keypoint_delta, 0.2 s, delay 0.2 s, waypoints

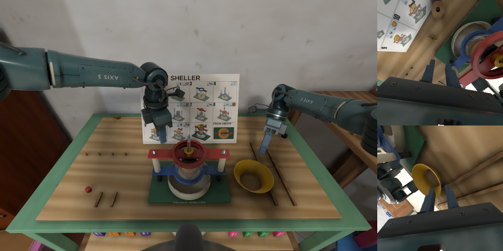R 270 453 399, -28 84 -47, 43 54 72, 25. L -92 380 398, -1 100 0, 46 0 -89, 26. Base. Head 0 40. Camera 550, 0 64 77, 100 0 0

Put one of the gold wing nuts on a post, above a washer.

R500499499500501500500501500 L502516510513500510491500494 B499500500 E500500
